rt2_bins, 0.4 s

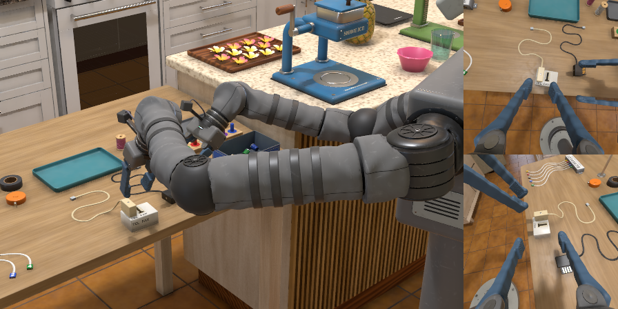R 710 56 100, 27 71 -65, 94 -35 0, 78. L 717 177 130, 45 -18 -87, -37 -93 1, 38. Camera -322 1358 1009, 49 -74 -46, -84 -55 0

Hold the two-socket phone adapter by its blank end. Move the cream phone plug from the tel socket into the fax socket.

0 132 139 106 128 128 127 101 135 125 109 128 127 128 178
